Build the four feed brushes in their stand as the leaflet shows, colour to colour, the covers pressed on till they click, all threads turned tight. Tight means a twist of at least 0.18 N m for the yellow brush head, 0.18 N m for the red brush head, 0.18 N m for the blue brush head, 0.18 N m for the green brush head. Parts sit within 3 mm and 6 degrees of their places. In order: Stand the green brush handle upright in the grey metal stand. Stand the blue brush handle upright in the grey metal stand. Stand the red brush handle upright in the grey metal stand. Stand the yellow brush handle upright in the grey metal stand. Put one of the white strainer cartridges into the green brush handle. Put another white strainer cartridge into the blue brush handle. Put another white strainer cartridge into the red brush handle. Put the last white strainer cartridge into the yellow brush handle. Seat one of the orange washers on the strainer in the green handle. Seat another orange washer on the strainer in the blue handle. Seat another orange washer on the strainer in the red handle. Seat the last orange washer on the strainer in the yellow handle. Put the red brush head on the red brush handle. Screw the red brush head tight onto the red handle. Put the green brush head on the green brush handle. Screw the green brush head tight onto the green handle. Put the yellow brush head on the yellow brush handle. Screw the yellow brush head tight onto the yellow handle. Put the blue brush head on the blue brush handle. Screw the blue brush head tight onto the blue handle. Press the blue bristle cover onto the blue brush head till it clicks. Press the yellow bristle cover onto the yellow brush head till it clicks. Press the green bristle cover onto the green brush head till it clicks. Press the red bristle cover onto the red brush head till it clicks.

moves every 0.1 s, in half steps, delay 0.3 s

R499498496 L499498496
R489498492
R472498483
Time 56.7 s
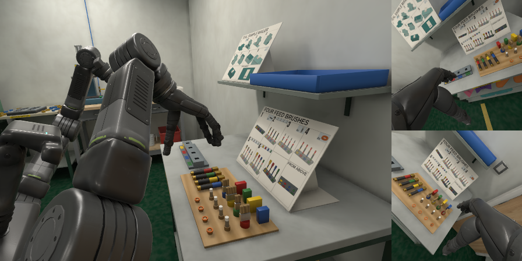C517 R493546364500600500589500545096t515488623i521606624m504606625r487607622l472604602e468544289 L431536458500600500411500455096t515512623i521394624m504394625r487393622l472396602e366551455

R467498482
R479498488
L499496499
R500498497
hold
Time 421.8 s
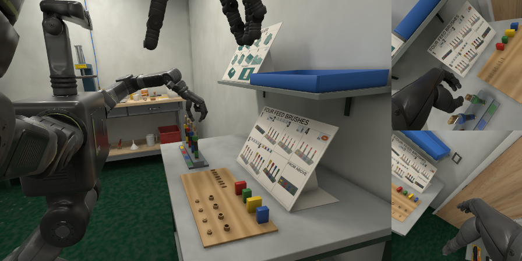C517 R500494316500600500598500520096t515488623i521606624m504606625r487607622l472604602e449510279 L499561488500600502402499521022t515471624i523435625m506434625r490460565l478461559e409518539

L541534389500534497500e591492455
L541536389501534496500e593496448
L541536389501534496500e593500440
L541536389500534497500e591510435
L541538392500534497500e588518430
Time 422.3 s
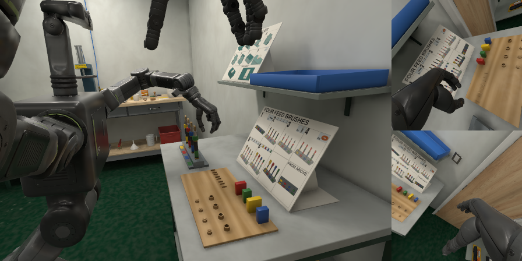C517 R500494316500600500598500520096t515488623i521606624m504606625r487607622l472604602e449510279 L510567461501600503412500547026t515474625i523433625m506432625r490460566l478461560e432512529

L543536391500534497500e583522427
L541536392501534496500e578524423
L540536393501534496500e574534416
L541536392501534496500e567542414
L540536393500534497500e561546409
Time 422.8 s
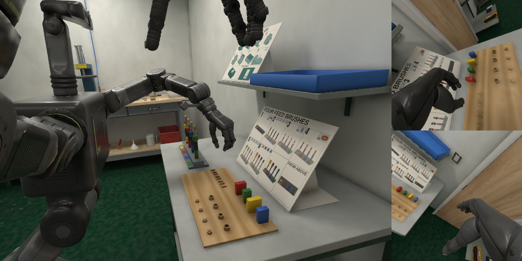C517 R500494316500600500598500520096t515488623i521606624m504606625r487607622l472604602e449510279 L521576434504600504429500571026t515474625i523433625m506432625r490460566l478461560e454514513

L540536391500534497500e557550399
L541536392500534497500e550556392
L541536392501534496500e540564388
L541536392501534496500e531564374
L538536395501532496500e521574364
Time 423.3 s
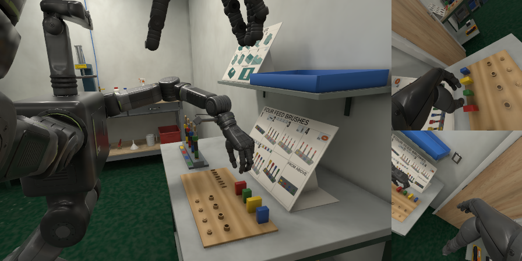C517 R500494316500600500598500520096t515488623i521606624m504606625r487607622l472604602e449510279 L531585407507600504453500588026t515474625i523433625m506432625r490460566l478461560e471524491

L530536418500526497500
L519540443500518497500
L510526476
L501510493
hold
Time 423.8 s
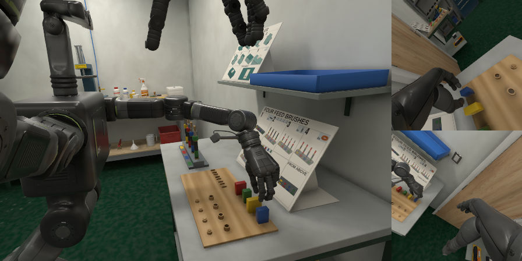C517 R500494316500600500598500520096t515488623i521606624m504606625r487607622l472604602e449510279 L541595382509600502477500597026t515474625i523433625m506432625r490460566l478461560e478540461

hold
L499498501
L499506501500500503500
L499518501497502509500
L499528501497502509500
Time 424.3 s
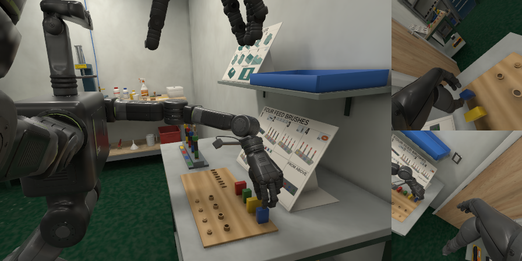C517 R500494316500600500598500520096t515488623i521606624m504606625r487607622l472604602e449510279 L542598380510599502479500598026t515474625i523433625m506432625r490460566l478461560e477543455

L499534501497500506500
L499530501t500493500i500505500m500504500
L497522503
L497510503t500494500i500505500m500505500
L497504503t500494500i500505500m500505500
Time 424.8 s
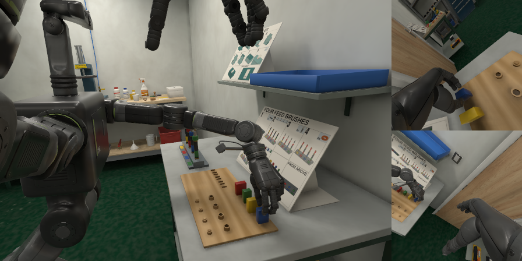C517 R500494316500600500598500520096t515488623i521606624m504606625r487607622l472604602e449510279 L542604380505600501479500598025t515473625i523434625m506432625r490460566l478461560e477547452

Lt500500499i500500499m500502500
Lt502488496i499505498m500504498r500500499l501500499
Lt503476491i498511496m499509496r500500497l501500497
Lt504468486i498515495m499513494
Lt504470487m499513494r500500497l501500497
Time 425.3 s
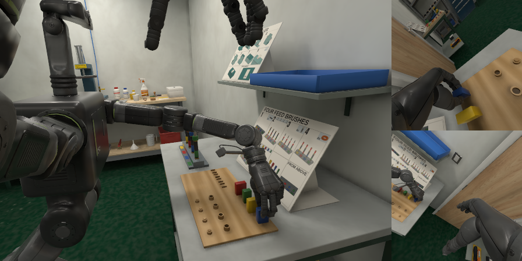C517 R500494316500600500598500520096t515488623i521606624m504606625r487607622l472604602e449510279 L542606380505600501479500598016t514468625i524438625m507438625r490460566l478461560e476549451

L497494500i498516494r500500497
L497474500m499514494r500500497l500500498
L496450501r500500497l500500498
L496432507500498500500
L493430516500496500500r500499497l500499498
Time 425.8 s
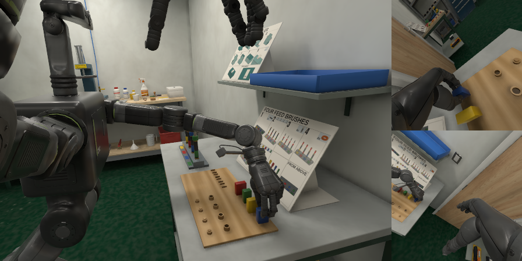C517 R500494316500600500598500520096t515488623i521606624m504606625r487607622l472604602e449510279 L542606380505600501479500598012t515465624i524439625m506438625r490460561l479461556e476549451

L486436537500488500500e505454564
L477442561500480500500e502448595
L467450585500470500500r499499499l500499498e493444622
L459454599499466501500e482444627
L456460608499462501500
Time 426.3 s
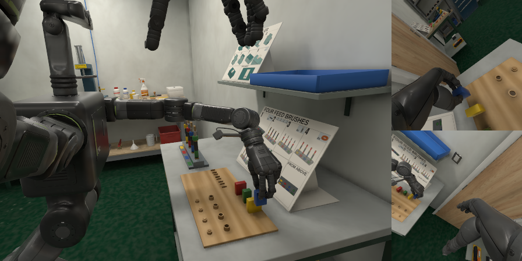C517 R500494316500600500598500520096t515488623i521606624m504606625r487607622l472604602e449510279 L540591384505600501474500597012t515466624i524439625m506438625r491459558l479460553e478541458

L456458608499462501500r500499499l500499499
L457458607501462501500
L457458607501462501500e447448594
L457458607501462501500e442452588
L456460608500462503500e436454586
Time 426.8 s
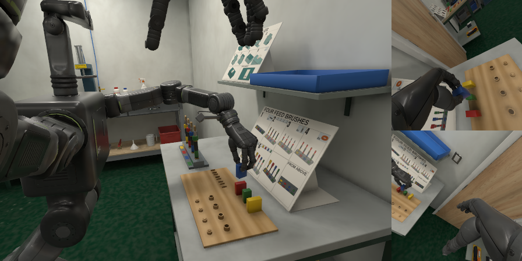C517 R500494316500600500598500520096t515488623i521606624m504606625r487607622l472604602e449510279 L531581409505600502447501585012t515466624i524439625m506438625r490458556l478458551e472527489

L457460607500464503500e433464577
L459460608501462501500e429470573
L460458607500462500500e424474569
L459462608501462501500e424478560
L459458608501462501500
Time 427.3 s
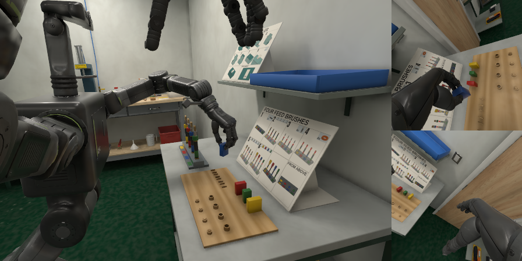C517 R500494316500600500598500520096t515488623i521606624m504606625r487607622l472604602e449510279 L520571435503600503423500564012t515466624i524439625m506438625r490458556l478458550e457516511

L459458608501462501500
L457458609501462501500
L459460608501462501500
L459464611501462501500e417506542
L459470611500462500500e418508535
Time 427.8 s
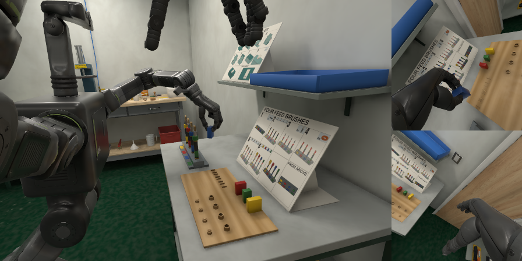C517 R500494316500600500598500520096t515488623i521606624m504606625r487607622l472604602e449510279 L510562460502600504407501536012t515466624i524439625m506438625r490458556l478458550e437512526

L457480612501462501500e418514532
L457488612501462501500
L459492614501462501500
L460496609501464501500
L466504592501470501500
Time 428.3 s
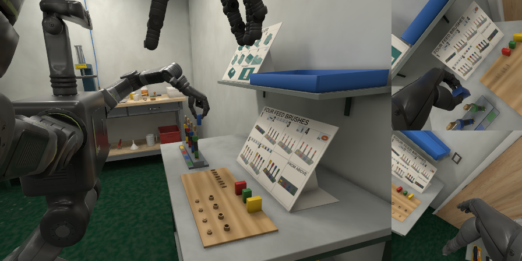C517 R500494316500600500598500520096t515488623i521606624m504606625r487607622l472604602e449510279 L499555487501600505400500504012t515466624i524439625m506438625r490458556l478458550e416514536

L474508570500478500500
L488506538500488500500
hold
L501500501501498501500
hold
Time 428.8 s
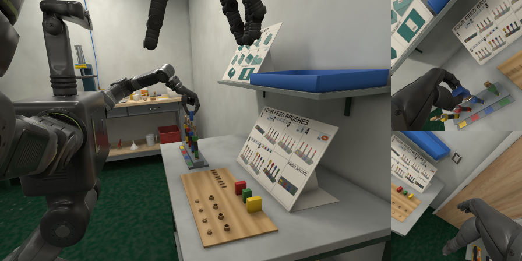C517 R500494316500600500598500520096t515488623i521606624m504606625r487607622l472604602e449510279 L491556509499600504402500479012t515466624i524439625m506438625r490458556l478458550e401523541

hold
L497506500500492497500
L497512500501484496500
L497518500
L500518500500494497500
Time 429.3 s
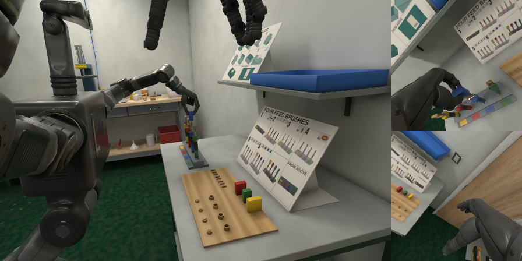C517 R500494316500600500598500520096t515488623i521606624m504606625r487607622l472604602e449510279 L491556510499600505403500477012t515466624i524439625m506438625r490458556l478458550e400523541

L497518503494498494500
L494516506493500490500
L490514507490500487500
L490514507490500487500
L494514506i497517493m500514493r500499500
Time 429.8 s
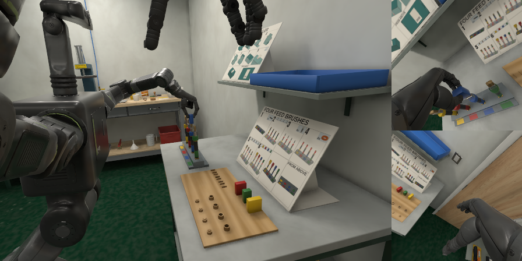C517 R500494316500600500598500520096t515488623i521606624m504606625r487607622l472604602e449510279 L490560510503600503405504470012t515466624i524439625m506438625r490458556l478458550e399525541

L497514503
L500514500
L501514499501502501500
L508512494507506510500
L514508491514512517500
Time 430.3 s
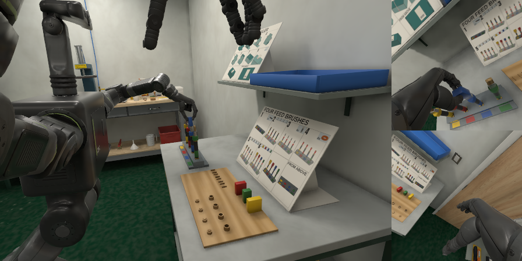C517 R500494316500600500598500520096t515488623i521606624m504606625r487607622l472604602e449510279 L489564511509600499405509470012t515466624i525440625m508438625r490457556l478458550e392530541

L513504493511510514500
hold
hold
L500500500500500500500
hold
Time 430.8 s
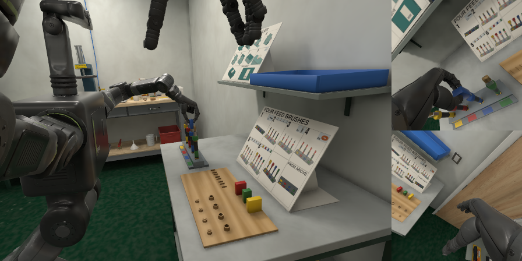C517 R500494316500600500598500520096t515488623i521606624m504606625r487607622l472604602e449510279 L490566510501600505403502476012t515466624i525440625m508438625r490457556l478458550e398527541

hold
L500508500
L500518500
L500526500
L501524501
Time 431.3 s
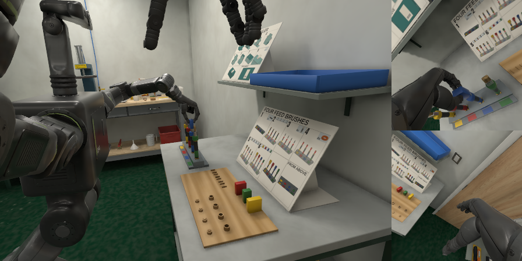C517 R500494316500600500598500520096t515488623i521606624m504606625r487607622l472604602e449510279 L490566510501600505403502475012t515466624i525440625m508438625r490457556l478458550e398527541

L499526501e497498497
L499532501
L499532501i496514495m498512495
L500530503
L500520503
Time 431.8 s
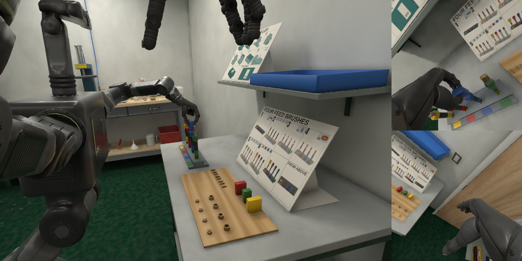C517 R499494316500600500598500520096t515488623i521606624m504606625r487607622l472604602e449510279 L490569510502600505403504475012t515466624i525440625m508438624r490457556l478458550e398528541

L499508504
L499496504
L500488503
L499488501
L500488500
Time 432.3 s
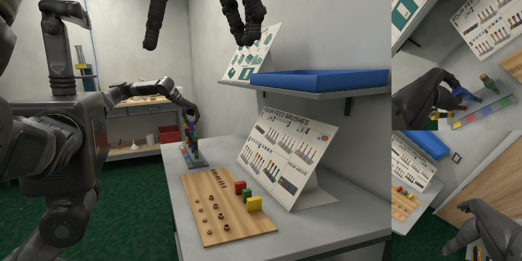C517 R500494316500600500598500520096t515488623i521606624m504606625r487607622l472604602e449510279 L491569509502600505403503476012t514465624i523439625m507438624r490457556l478458550e398527541

hold
hold
hold
hold
hold
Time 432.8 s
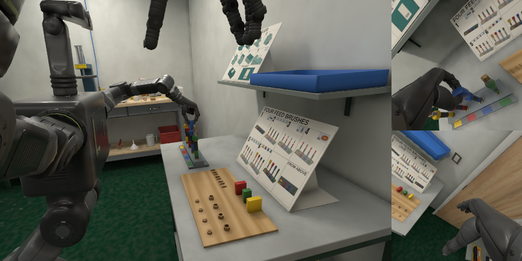C517 R500494316500600500598500520096t515488623i521606624m504606625r487607622l472604602e449510279 L490567510501600505403502476012t514465624i523439625m507438625r490457556l478458550e398527541

L501498501
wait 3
L500506500
L500512500t502477491i499512496m499510496
Lt501492498i500504499m500504499
Lt500501500i500499500m500499500
Lt500501500i499498500
Lt500501500i499498500m500498500
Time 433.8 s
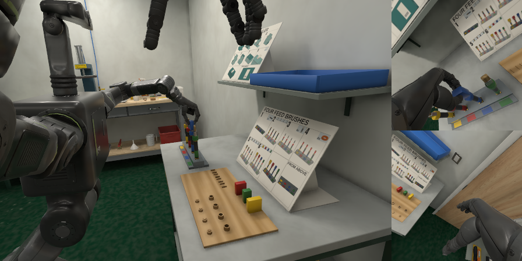C517 R500494316500600500598500520096t515488623i521606624m504606625r487607622l472604602e449510279 L491569510501600505403502476012t514466624i523439625m507438625r490457556l478458550e398527541

Lt500501500i500498500m500498500
Lt500506500i500496500m500495500r500501501l500501501
Lt501506500r500500503l501503503
Lt501504500i500498500m499499500r500501504l500501504
Lr500502507l500501503
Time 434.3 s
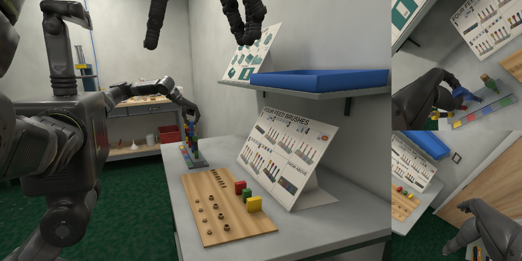C517 R500494316500600500598500520096t515488623i521606624m504606625r487607622l472604602e449510279 L491569510501600505403502476019t514469624i523436625m507435625r490457556l478458550e398527541

Li501500500l501501505
Lr500501505l501501504
Lr500500502l501500504
Lr500500501l500500502
hold
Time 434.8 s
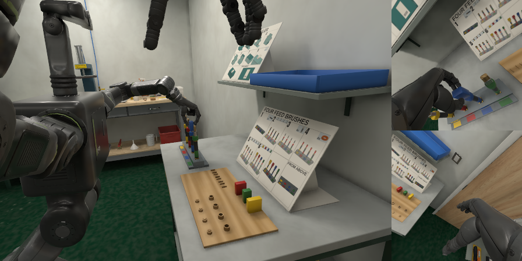C517 R500494316500600500598500520096t515488623i521606624m504606625r487607622l472604602e449510279 L491569510501600505403502476026t515474624i524433625m506433625r490460564l479461557e398527541

hold
L501474499
L506450489500504500500
L515444462500514500500
L526462433499526501500
L537482408499536501500
L544496395499540501500e571460482
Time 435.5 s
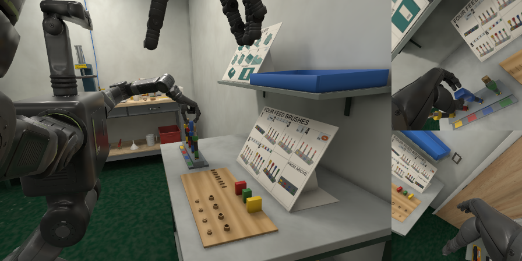C517 R500494316500600500598500520096t515488623i521606624m504606625r487607622l472604602e449510279 L491564509501600505403502476026t515474624i524433625m506433625r490460566l479461559e399526541

L545508391500542500500e578460475
L544514392499542499500
L543522393497542500500
L541528395499542501500
L541534395499542501500
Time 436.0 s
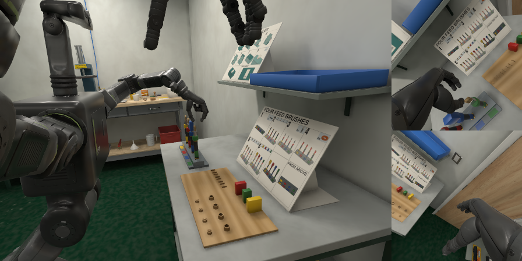C517 R500494316500600500598500520096t515488623i521606624m504606625r487607622l472604602e449510279 L500560488502600504400501504026t515474624i524433625m506433625r490460566l479461559e414517537

L541538395497542500500e586500455
L543540396497542500500e587506448
L543540396497542500500e586510444
L541542398500542500500e583518441
L543540396499542499500e581524434
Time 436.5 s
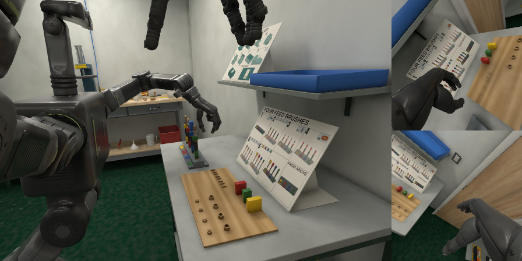C517 R500494316500600500598500520096t515488623i521606624m504606625r487607622l472604602e449510279 L511567462501600503408500539026t515474624i524433625m506433625r490460566l479461559e435515529

L541542398497542500500e580532427
L541540398497542500500
L541538398500542500500
L540540399500542500500
L540538399497542500500
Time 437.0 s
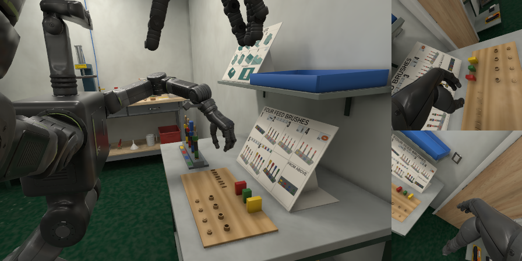C517 R500494316500600500598500520096t515488623i521606624m504606625r487607622l472604602e449510279 L521578436501600502427500569026t515474624i524433625m506433625r490460566l479461559e455519513

L541540398497542500500
L541540398499542499500e548556379
L539540401500540500500e537550368
L529540422499532499500e524544384
L519536446499522499500
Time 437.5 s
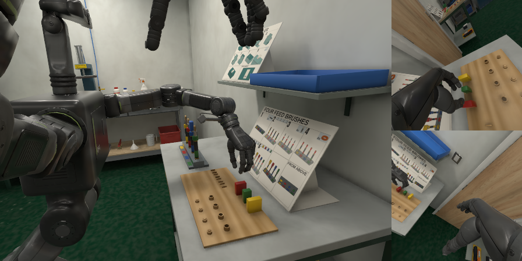C517 R500494316500600500598500520096t515488623i521606624m504606625r487607622l472604602e449510279 L532588410500600500456500590026t515474624i524433625m506433625r490460566l479461559e472533490

L510526476
hold
hold
L497498503500500500500
hold
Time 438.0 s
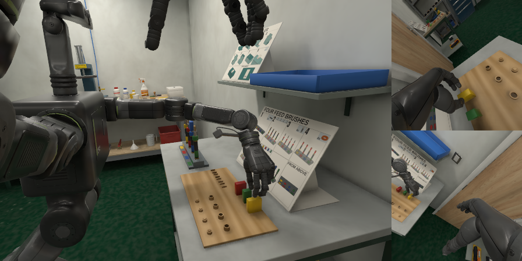C517 R500494316500600500598500520096t515488623i521606624m504606625r487607622l472604602e449510279 L539597393499600500479500598026t515474624i524433625m506433625r490460566l479461559e477543466

hold
L497512500
L496526501
L496536501
L497532503t500497500i500503500m500502500
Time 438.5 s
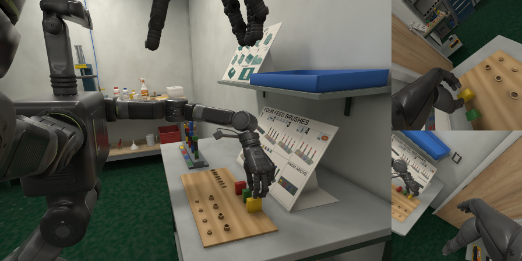C517 R500494316500600500598500520096t515488623i521606624m504606625r487607622l472604602e449510279 L539598393499600500479500598026t515474624i524433625m506433625r490460566l479461559e477543466

L499522501t500495500i500505500m500504500
L499514501t500495500i500505500m500504500
L499506501t500495500i500505500m500504500
Lt500496500i500505500m500504500
Lt500501500i500501500m500504501
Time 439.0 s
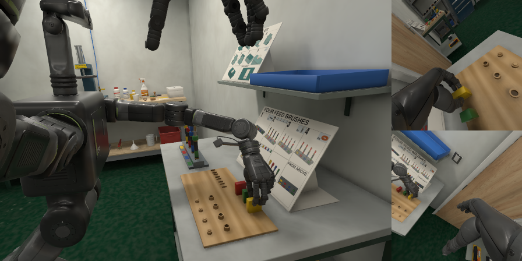C517 R500494316500600500598500520096t515488623i521606624m504606625r487607622l472604602e449510279 L539605393499600500479500598021t515471624i524436625m506435625r490460566l479461559e477547465

Lt500494498i499504499m500502499
Lt502481494i498509497m500506497r500500498l500499498
Lt503470488i497514495m499511494r500500497l501500497
Lt504469487i497516494m499513494l501500497
Li497517493m499514493r500500497l501499498
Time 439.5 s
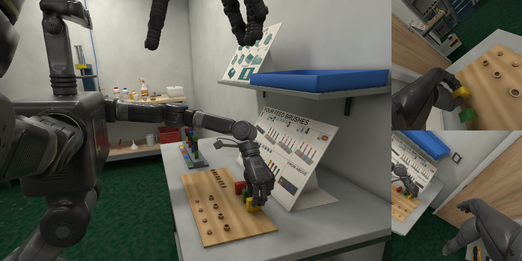C517 R500494316500600500598500520096t515488623i521606624m504606625r487607622l472604602e449510279 L539606393500600500479500598015t515469625i524439626m506439626r490460566l479461559e477548465

Lr500500497l500500498
L496498501r500500497l500500498
Lr500500497l500500498
hold
Lt504470487r500499498l500499498
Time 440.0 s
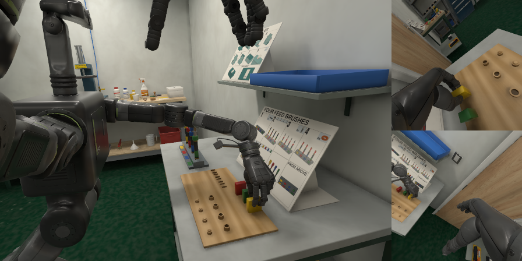C517 R500494316500600500598500520096t515488623i521606624m504606625r487607622l472604602e449510279 L539606393499600500479500598012t515467624i523440626m505439625r490460561l479460555e477548465

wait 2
L497472503r499499499l500499499
L497448503
L497428506
L492432514500498500500r500499499e502456524
L486432537500490500500
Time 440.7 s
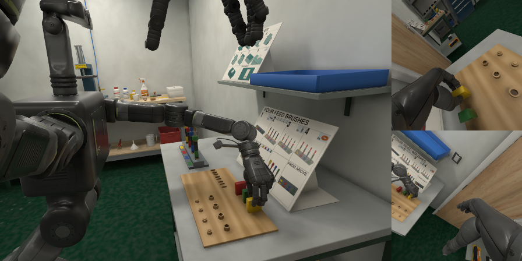C517 R500494316500600500598500520096t515488623i521606624m504606625r487607622l472604602e449510279 L539605393499600500479500598012t515467624i523440626m505439625r490459557l478459552e477547465

L478440562500482500500
L467446588500476500500
L462452602500472500500e463456621
L459456611499470501500e456452614
L460456609499470501500
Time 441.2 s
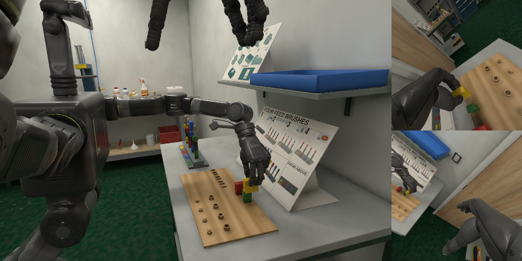C517 R500494316500600500598500520096t515488623i521606624m504606625r487607622l472604602e449510279 L537589399500600500473500596012t515467624i523440626m505439625r490458556l478458551e476537476

L460454607499470501500
L459456608501470501500
L460454609501470501500e432466584
L462456611501470501500e427468577
L460458609499470501500e420470573
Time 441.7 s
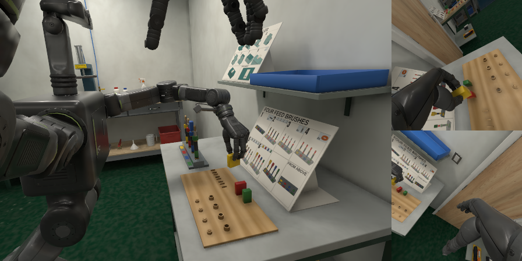C517 R500494316500600500598500520096t515488623i521606624m504606625r487607622l472604602e449510279 L527579425500600500450500587012t515467624i523440626m505439625r490458556l478458551e464527504

L460454609500470500500
L460454609501470501500
L462456611501470501500
L462454611500470503500
L462456611501470501500
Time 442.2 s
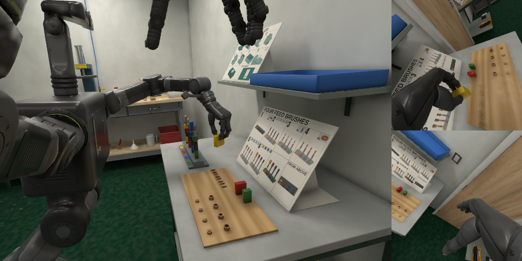C517 R500494316500600500598500520096t515488623i521606624m504606625r487607622l472604602e449510279 L518568451500600499430501571012t515467624i523440626m505439625r490458556l478458551e445519523

L460458609500472500500e418498535
L460462612500470500500
L460472612500470500500t503470487r500499499
L460480615501468501500
L460488618501470501500
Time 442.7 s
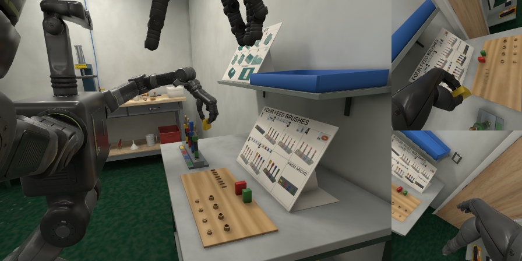C517 R500494316500600500598500520096t515488623i521606624m504606625r487607622l472604602e449510279 L508558478500600500414500551012t515467624i523440626m505439625r490458556l478458551e424519535

L459492616500470503500
L460496615501470501500
L460498615501470501500
L460500615501470501500
L460502615500470500500
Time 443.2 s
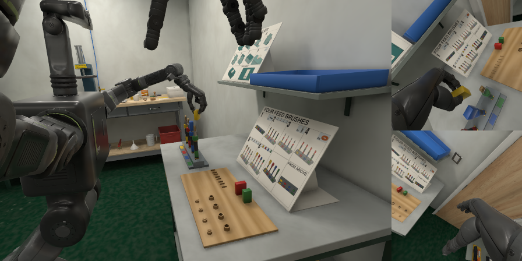C517 R500494316500600500598500520096t515488623i521606624m504606625r487607622l472604602e449510279 L498553505500600499404500527012t514467624i523440626m505439625r490457556l478458551e405524540

L460504615500470500500
L462504614500470500500
L469506595501476501500
L475510571501482501500
L488508538501490501500
